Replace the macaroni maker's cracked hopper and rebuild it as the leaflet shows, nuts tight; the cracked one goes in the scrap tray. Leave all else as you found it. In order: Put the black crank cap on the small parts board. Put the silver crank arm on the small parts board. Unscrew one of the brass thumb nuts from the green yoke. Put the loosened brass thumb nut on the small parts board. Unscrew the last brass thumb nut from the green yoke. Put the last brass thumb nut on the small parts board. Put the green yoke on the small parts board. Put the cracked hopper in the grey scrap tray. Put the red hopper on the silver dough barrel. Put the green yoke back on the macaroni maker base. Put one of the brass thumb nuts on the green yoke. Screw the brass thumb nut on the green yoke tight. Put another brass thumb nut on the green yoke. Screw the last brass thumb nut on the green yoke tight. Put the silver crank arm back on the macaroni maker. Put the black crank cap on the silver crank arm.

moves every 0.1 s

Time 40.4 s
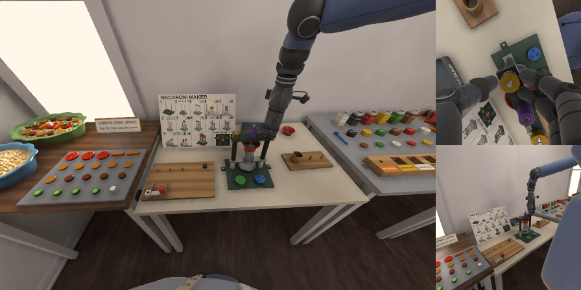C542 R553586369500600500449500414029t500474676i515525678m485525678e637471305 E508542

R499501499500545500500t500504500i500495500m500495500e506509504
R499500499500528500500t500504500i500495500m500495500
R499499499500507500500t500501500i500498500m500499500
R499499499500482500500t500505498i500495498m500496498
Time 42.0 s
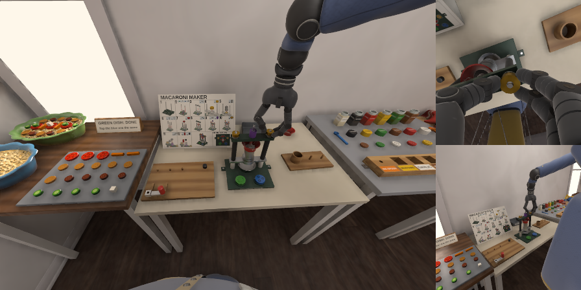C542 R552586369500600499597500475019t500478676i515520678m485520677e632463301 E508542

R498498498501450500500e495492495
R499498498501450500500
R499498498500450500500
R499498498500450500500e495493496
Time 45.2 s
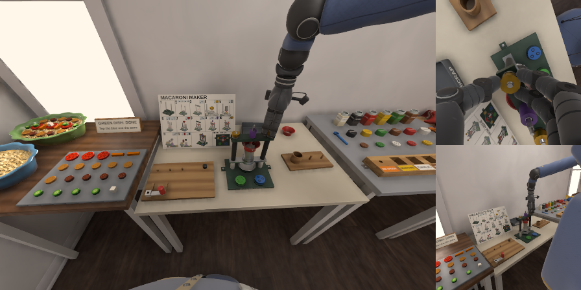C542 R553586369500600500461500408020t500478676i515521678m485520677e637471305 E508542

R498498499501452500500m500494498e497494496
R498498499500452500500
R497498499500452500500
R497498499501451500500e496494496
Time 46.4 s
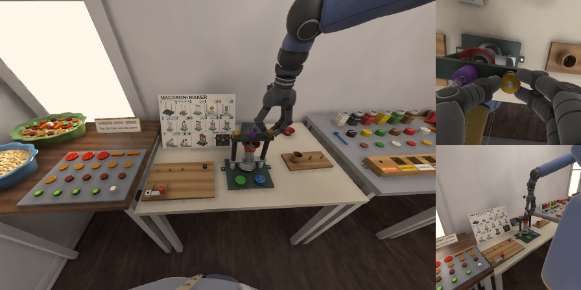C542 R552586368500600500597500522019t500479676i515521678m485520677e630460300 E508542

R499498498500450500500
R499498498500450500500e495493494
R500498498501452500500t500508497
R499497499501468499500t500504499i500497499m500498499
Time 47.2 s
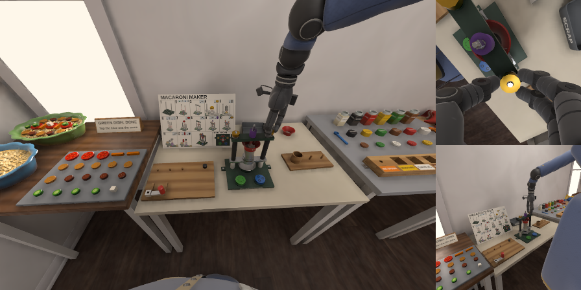C542 R553585368500600500556500583025t500476676i515524678m485523678e628456297 E508542

Rt500497500
R499499499500502500500m500502500
R499498500500517500500t500498500
R498496500500536500500i500501500m500501500e504505504
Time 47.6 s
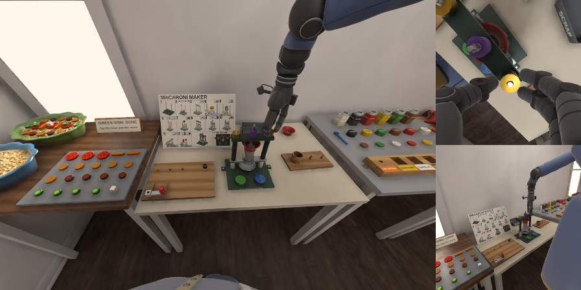C542 R553585368500600500569500572030t500473676i515526678m485526678e628456297 E508542

R498496500500547500500e504506505
R498497500500550500500t500499500e506509506
R498499500500550500500
R499499500500550500500e507511506
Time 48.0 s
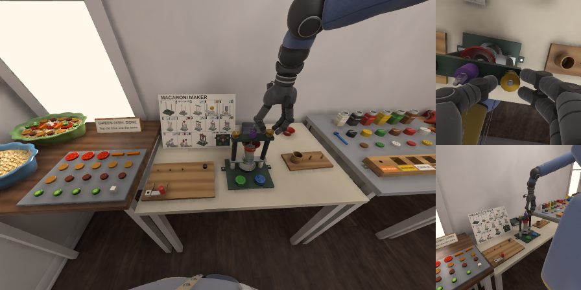C542 R552585369500600500600500507032t500472676i515527678m485526678e630459299 E508542

R499499500500550500500
R499499500500550500500e507511505
R499499500500550501500
R499499500500550501500e507510505
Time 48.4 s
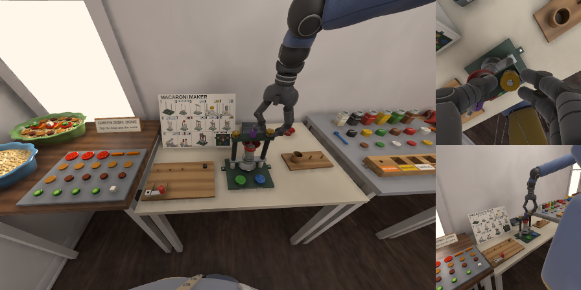C542 R552584369500600500578500438032t500472676i515527678m485526678e633463301 E508542

R500498500499550500500
R499498500499550500500e505509505
R500499500500551500500
R500499499500550500500e507510504
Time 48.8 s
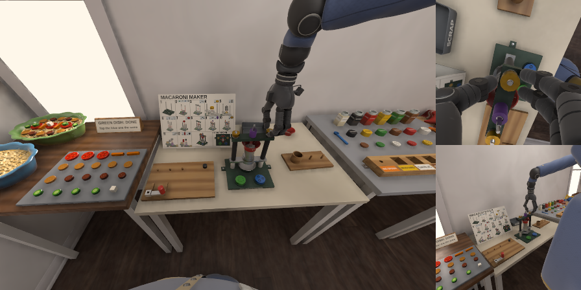C542 R553584369500600500515500401032t500472676i515527678m485526678e636467303 E508542

R500500499500549500500
R499501499500548500500t500501500i500499500e505510505
R499502499500548500500t500505500i500494500m500496500
R500501498500548500500e506510504
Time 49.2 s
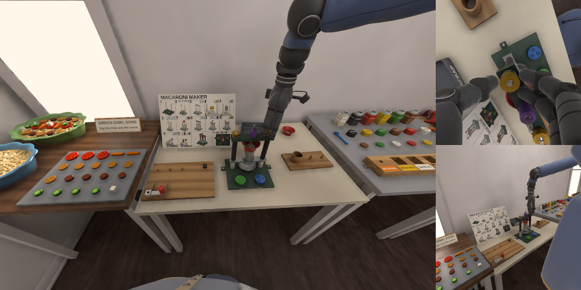C542 R553585369500600500446500416028t500474676i515524678m485525678e638471305 E508542

R500501498500542500500t500505500i500494500
R499500499500525500500t500505500i500499499m500496500
R499500499499502500500t500500499m500496501
R498499499500477500500t500501499i500498499m500499500e499497498
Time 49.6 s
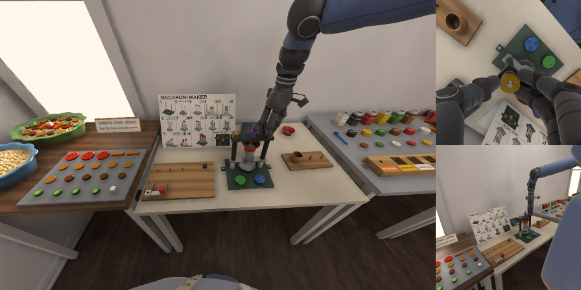C542 R553586369500600500428500430024t500476677i515523678m485522678e639473306 E508542

R498499500500460500500t500505498i500494499m500498499
R498498500500453500500t500510497i500491498m500496498e496493497
R498498500500452500500t500513496i500490497m500493497
R498498499501452499500
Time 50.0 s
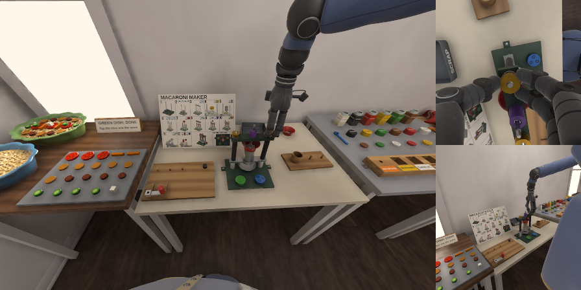C542 R553586369500600499488499401019t500479676i515520678m485521677e637470304 E508542

R497498499501452500500e496493497
R497498498501451500500i500491497
R498498498500451500500m500493498
R498498498500450499500e495493496
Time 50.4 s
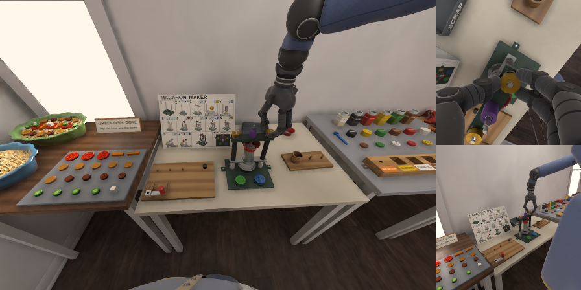C542 R552586369500600499557500418019t500479676i515520678m485520677e635467303 E508542

R498498498501450499500
R498498498501450500500e496492495
R498498498500450500500
R499498498500450500500
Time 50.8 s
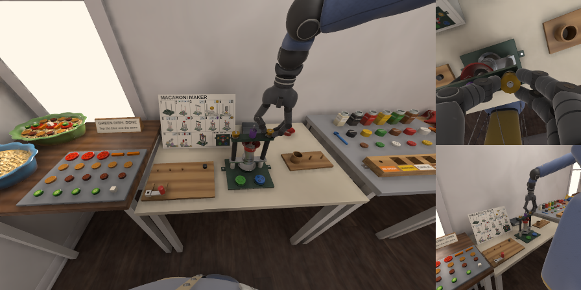C542 R552586369500600500598500478019t500479676i515520678m485520677e632462301 E508542

R499498498500450500500e496493495
R499498498500450500500
R499498498501450499500
R499498498501450500500e495492495
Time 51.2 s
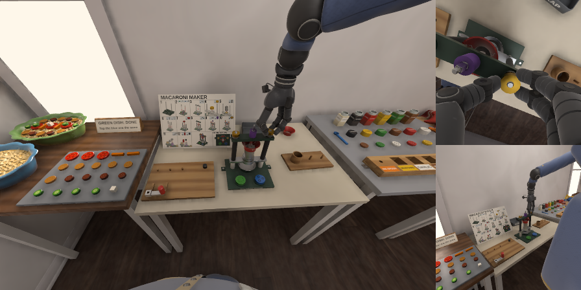C542 R552586368500600500587500550019t500479676i515520678m485520677e630459299 E508542

R499498498500451500500
R499498499500461500500t500506499i500495499m500496499
R499497499500479500500t500501500i500499500m500499500
R499496499500503500500t500499500i500501500m500501500
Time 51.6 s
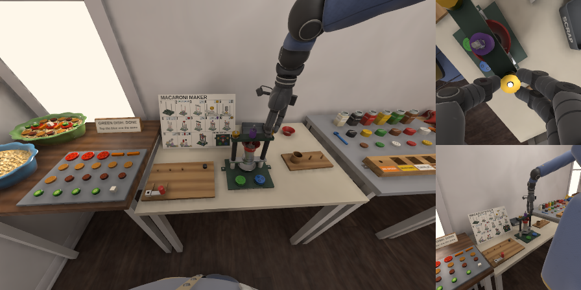C542 R553586368500600500557500582021t500478677i515521678m485521678e628456297 E508542

R498495500500528500500t500497500i500502500m500503500e503504501
R498495500500545500500t500496499i500504499m500504499e505506503
R498496500500550500500e507509505
R499498500500550500500i500503500m500502500e508511506
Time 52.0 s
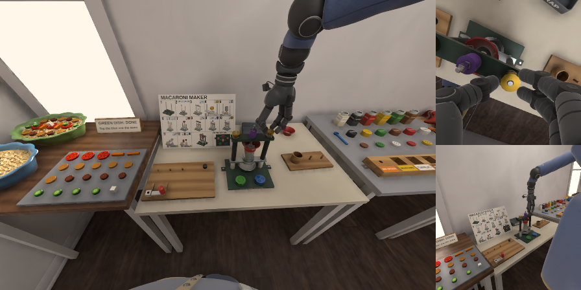C542 R552584369500600500595500532028t500474676i515525678m485525677e630458298 E508542

R499499500500550500500
R499499500500550500500t500499500e507511506
R499499500500550500500
R499498500500550500500t500499501i500501500m500501500e507510505
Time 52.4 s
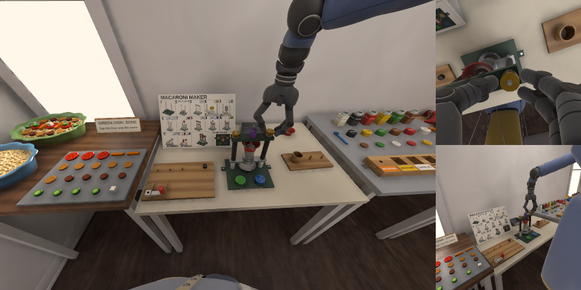C542 R552584369500600500592500460030t500473676i515526678m485526678e632462300 E508542

R499499500500550500500t500499501
R499499500500551500500e506510505
R499499500500551501500
R500499500500550500500e507510504
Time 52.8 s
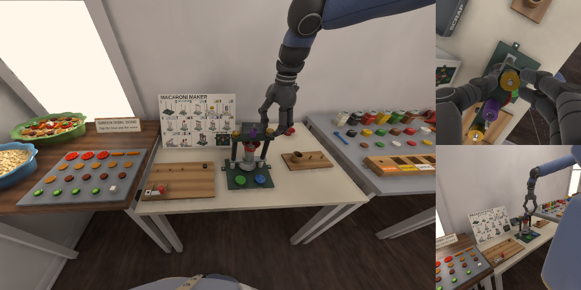C542 R553584369500600500539500408032t500472677i515527678m485527678e635466302 E508542

R500499499499550500500
R499499499499549500500e505509505
R500501499500549500500
R500501499500548500500t500505500i500495500m500496500e506509504
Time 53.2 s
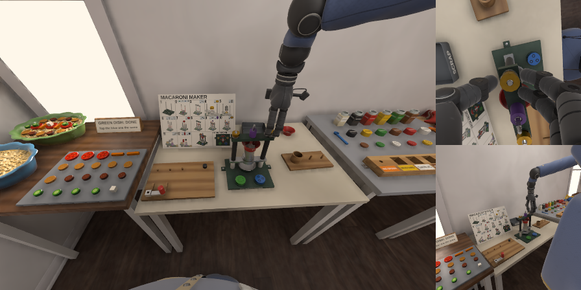C542 R553585369500600500468500405032t500472677i515527678m485527678e637470304 E508542

R500502498500548500500
R499501499500547500500t500505500i500495500m500496500e506509504
R499501499500532500500t500505500i500495500m500496500
Rt500501500i500499500m500496501
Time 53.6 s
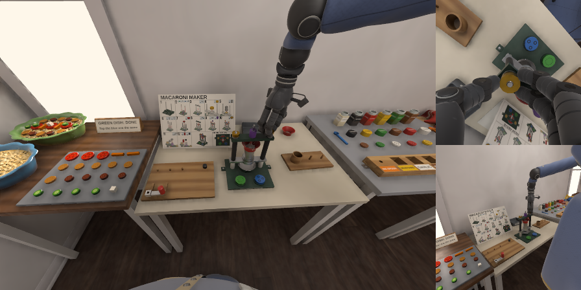C542 R553586369500600500423500436023t500477677i515522679m485522678e639473305 E508542

R498499499500486500500t500502499i500498499m500501500
R498499499500465500500t500506497i500495498m500498499e498497498
R498499500500454500500t500511496i500492497m500495498
R497498500501452500500t500513495i500492497m500492497e496493497
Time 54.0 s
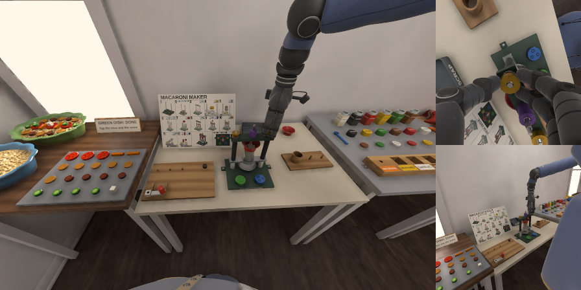C542 R553586369500600500464499407020t500478676i515521678m485521678e638471305 E508542

R497498499501452500500t500512496
R497498498501452499500i500492497
R497498498500452499500i500492498e495493497
R497498498500451499500
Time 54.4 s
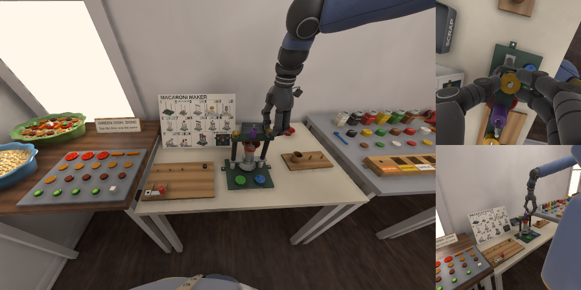C542 R553586369500600500534500406019t500479676i515520677m485521677e635467303 E508542

R498497498500450500500e496493496
R498498498500450500500
R498498498501450500500e496493496
R498498498501450500500
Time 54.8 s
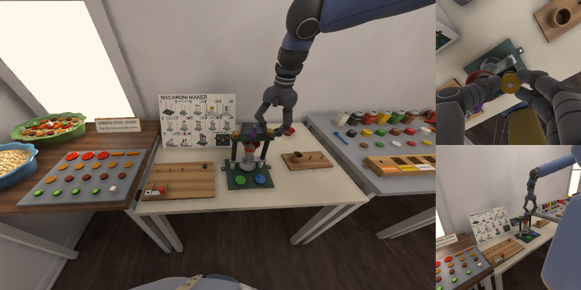C542 R552586369500600500589500454019t500479676i515520678m485521677e633464302 E508542

R498498498500450500500e496492495
R499498498500450500500
R499498498500450500500
R499498498501449500500e495492495
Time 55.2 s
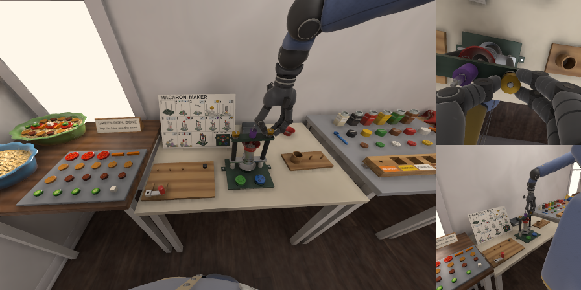C542 R552586368500600500597500526019t500479676i515520678m485521677e631461300 E508542

R499498498501450499500
R499498498500451499500
R500497499500455500500t500508497i500494498m500495498e496494495
R499497499500472500500t500503499i500498499m500498499
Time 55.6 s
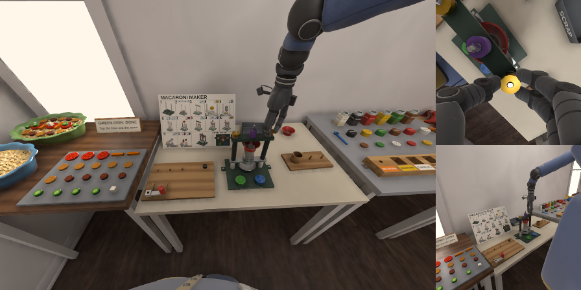C542 R553586368500600500559500581020t500479676i515520678m485521677e628456298 E508542

R499496499500490500500t500499500i500501500m500501500
R499496499500498500500t500498500i500502500m500502500
Rt500497500i500503500m500503500
Rt500496500i500504500m500504500
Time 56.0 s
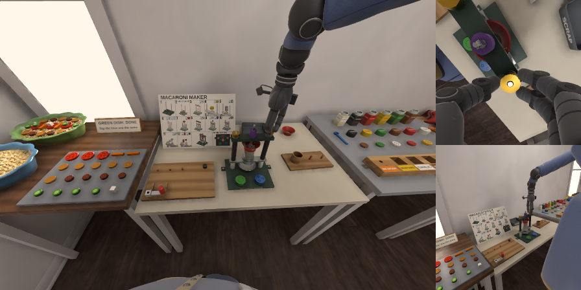C542 R553585368500600500556500583025t500476677i515523678m485524677e627455297 E508542

hold
Ri500503500
R499498499500508500500t500498500
R498497500500527500500
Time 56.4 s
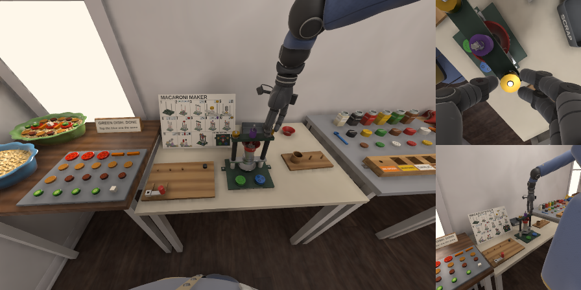C542 R553585368500600500563500577031t500473677i515526678m485526678e628456297 E508542

R498496500500543500500e507509505
R498498500500549500500e507509505
R498498500500550500500
R499499500500550500500e507511506
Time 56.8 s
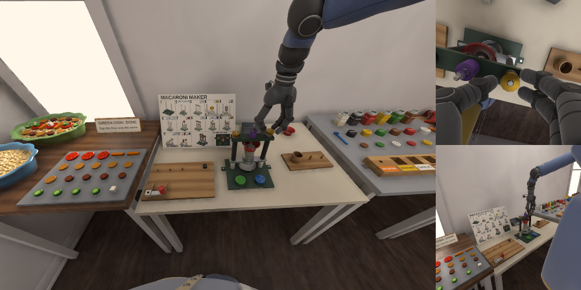C542 R552584369500600500599500516032t500472677i515527678m485526678e630459299 E508542

R499499500500550500500
R499499500500550500500e507510506
R499498500500550500500
R499498500500550500500e507510505
